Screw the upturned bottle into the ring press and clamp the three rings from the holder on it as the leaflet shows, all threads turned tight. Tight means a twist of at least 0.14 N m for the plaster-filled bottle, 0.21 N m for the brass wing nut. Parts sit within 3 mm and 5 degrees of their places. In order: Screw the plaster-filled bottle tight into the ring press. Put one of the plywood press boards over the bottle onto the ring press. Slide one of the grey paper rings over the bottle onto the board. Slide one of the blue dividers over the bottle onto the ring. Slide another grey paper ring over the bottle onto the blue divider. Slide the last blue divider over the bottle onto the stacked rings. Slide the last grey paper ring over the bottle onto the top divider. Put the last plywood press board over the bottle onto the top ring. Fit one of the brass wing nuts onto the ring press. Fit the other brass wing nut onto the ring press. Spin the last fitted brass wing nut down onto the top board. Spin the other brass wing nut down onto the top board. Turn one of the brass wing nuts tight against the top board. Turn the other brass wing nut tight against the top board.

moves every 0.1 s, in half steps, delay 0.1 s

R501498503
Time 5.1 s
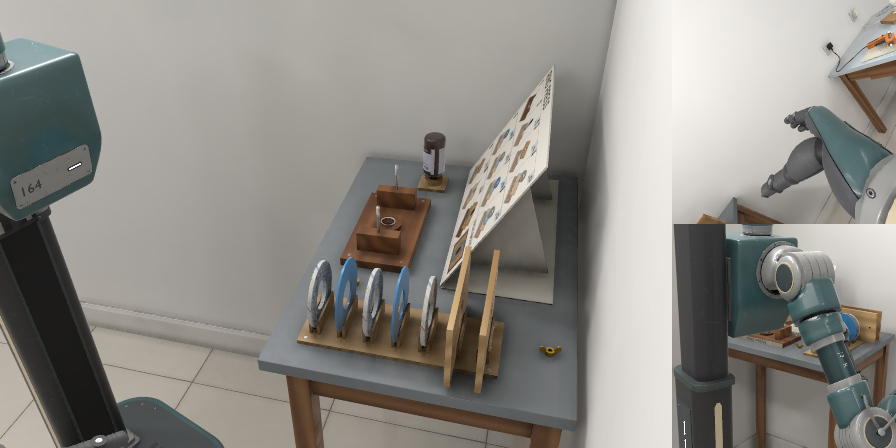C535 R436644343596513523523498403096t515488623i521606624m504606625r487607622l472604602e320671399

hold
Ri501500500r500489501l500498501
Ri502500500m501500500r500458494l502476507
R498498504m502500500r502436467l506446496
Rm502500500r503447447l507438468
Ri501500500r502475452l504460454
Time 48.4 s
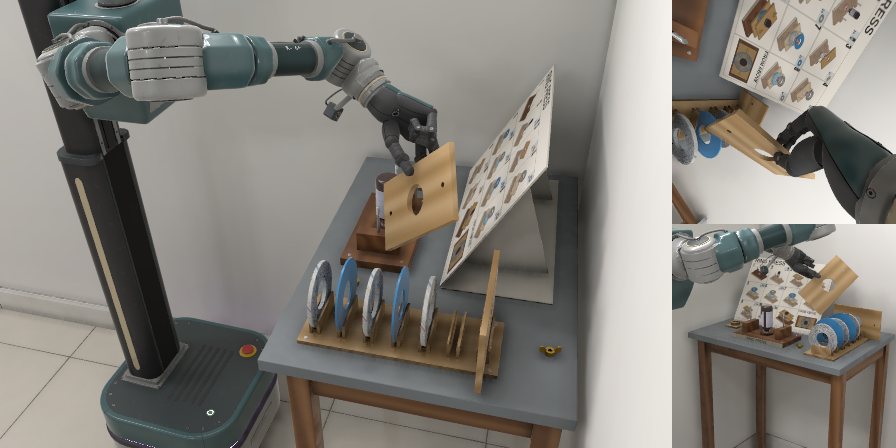C535 R522632472511539408589538527003t515534624i523552626m506553625r491541557l479538554e439578455

R443526579438442529500e521478533
R443530574441440528500e518480530
R449534568445438528500
R452536565447434529500e508504506
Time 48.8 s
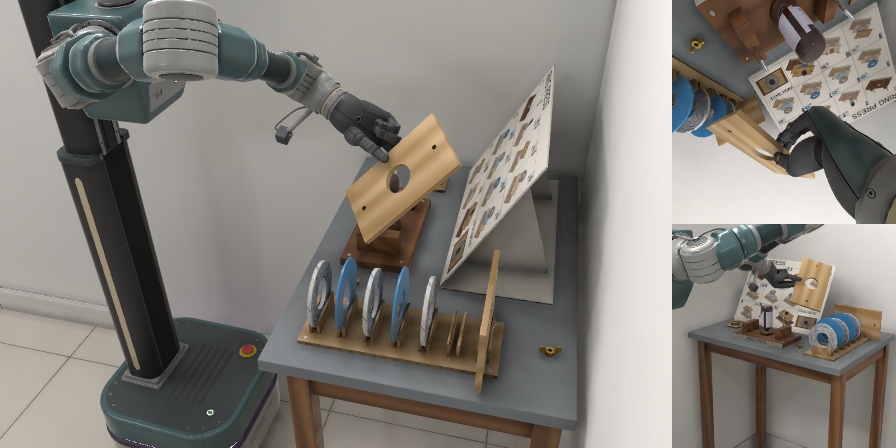C535 R513636487545505411565567536003t515534624i523552626m506553625r491541557l479538554e444573461

R455538560449432530500e500526487
R458536555449432528500e491538473
R463530550449432528500e483540464
R466526548449434528500e477534461
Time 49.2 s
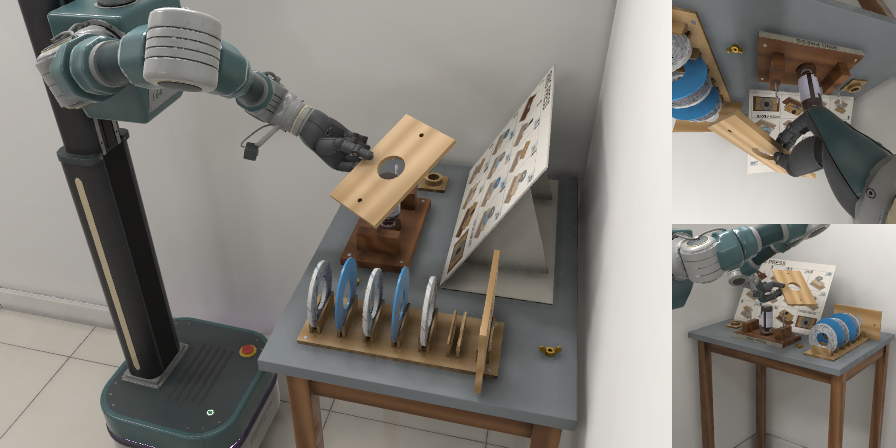C535 R506643500581491442532589531003t515534624i523552626m506553625r491541557l479538554e444576460

R472522544450436526500e473530461
R480520544454440523500e479514476
R488524541465454520500e496504495
R496528538475468514500e509510505
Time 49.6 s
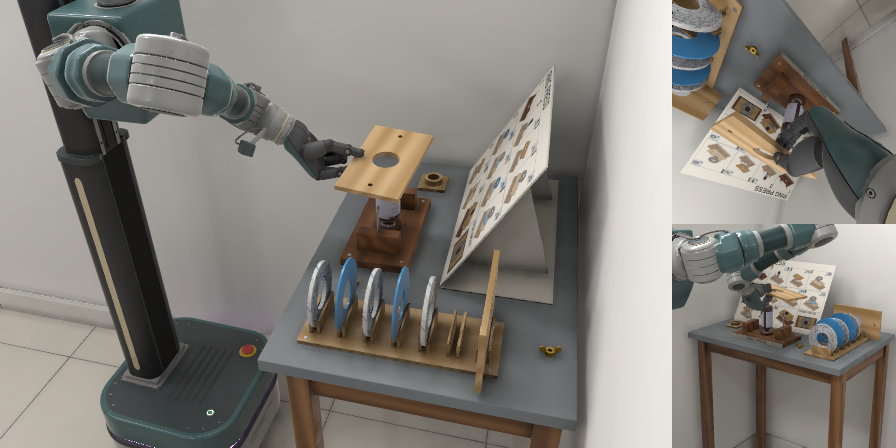C535 R502648510599495484506599508003t514534624i523552626m506553625r491541557l479538554e440582454

R502532535486482509500e516534508
R505532530e520542510
R505524521
R503516515499500497500
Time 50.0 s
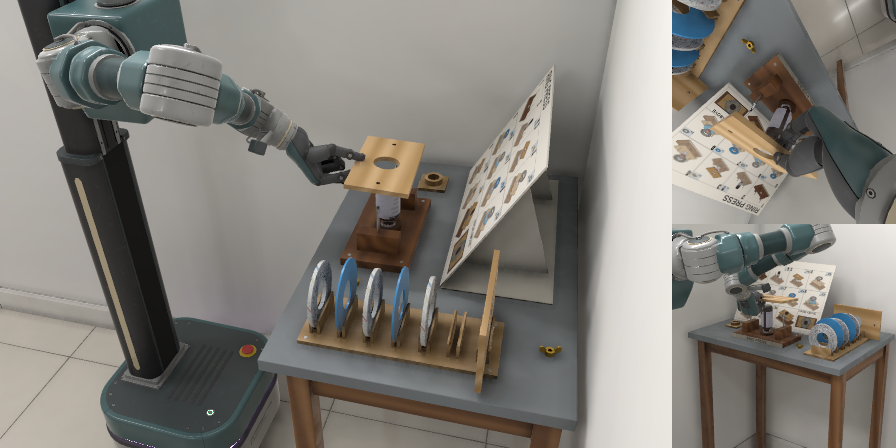C535 R502655517600500495500600500003t515534624i523552626m506552624r491541557l479538554e443586455

R500506509
hold
hold
hold
